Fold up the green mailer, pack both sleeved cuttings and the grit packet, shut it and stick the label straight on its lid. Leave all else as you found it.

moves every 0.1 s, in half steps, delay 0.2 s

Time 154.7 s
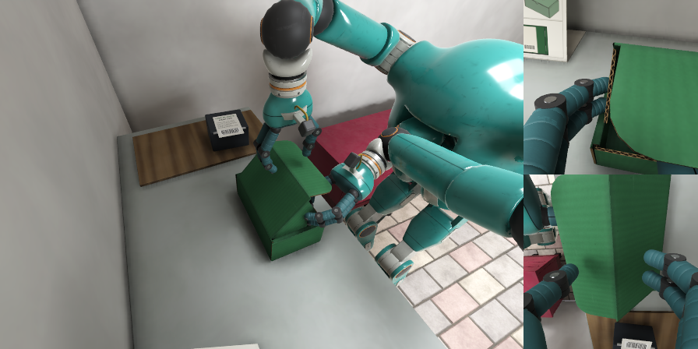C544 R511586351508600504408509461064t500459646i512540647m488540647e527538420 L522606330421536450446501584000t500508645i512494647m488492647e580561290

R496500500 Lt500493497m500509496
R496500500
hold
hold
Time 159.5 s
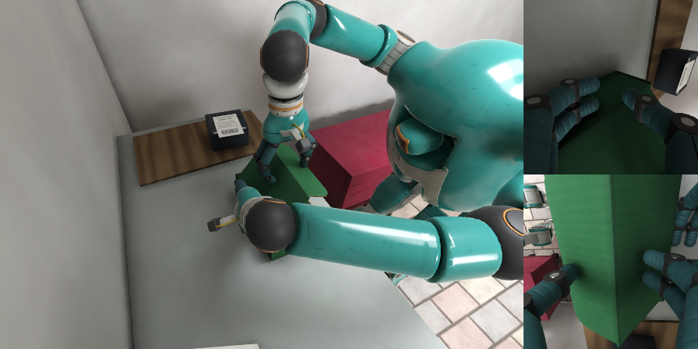C544 R511596352507600503409508460063t500460646i512539646m488540647e524542423 L486614343475567570477426563022t500520646i512481647m488481647e575576295

R500514502489500524500m500496500
R500510500487500525500i500498500
R500510500489500524500t500505499i500496500m500496500
R498510500489500522500t500505500m500496500
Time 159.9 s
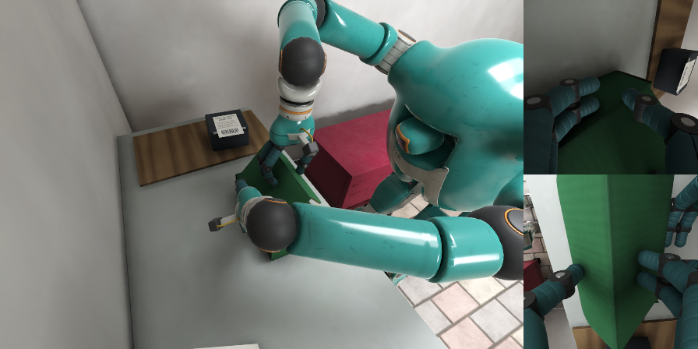C544 R511599352493600497409493460051t500466645i512534646m488534646e523539428 L486614343475567570477426563022t500520646i512481647m488481647e575576295

R498508498491500522500i500496500m500496500
R496508498491500520500t500504500i500496500m500496500
R496506498494500512500t500504500i500496500m500496500
hold
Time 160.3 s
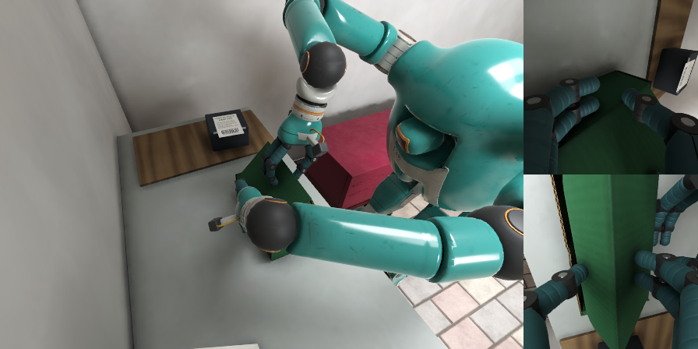C544 R511600352476597490412474461044t500469645i512531646m488531646e523536433 L486614343475567570477426563022t500520646i512481647m488481647e575576295

Rt500504500i500497500m500497500
hold
hold
hold
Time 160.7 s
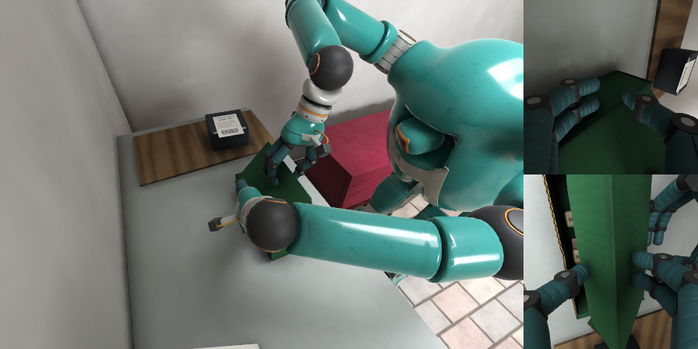C544 R510601352471595487413469462040t500471645i512528646m488528646e523536433 L486614343475567570477426563022t500520646i512481647m488481647e575576295

R506514502495500514500
R514526505489502526500
R516528507489502522500t500504500i500496500m500496500
R512526506494500512500t500503500i500497500m500497500
